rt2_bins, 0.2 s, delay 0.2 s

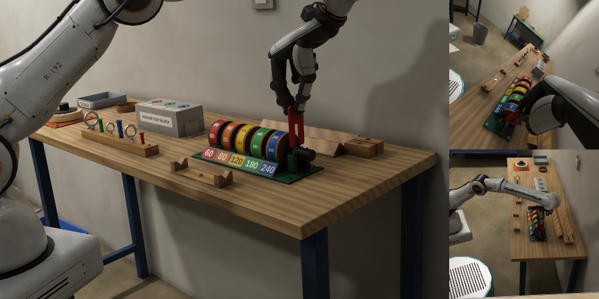R 593 -330 156, 2 2 -100, 34 94 2, 0, tips 21 56 176, 34 77 178, 9 76 177, -14 60 79, -31 60 72. Base. Camera -441 -742 417, 83 48 -30, 47 -88 -9

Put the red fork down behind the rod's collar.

0 128 128 119 128 128 128 255 128 128 128 128 128 128 128 128 128 128 128 128 128 128 128 128 128 128
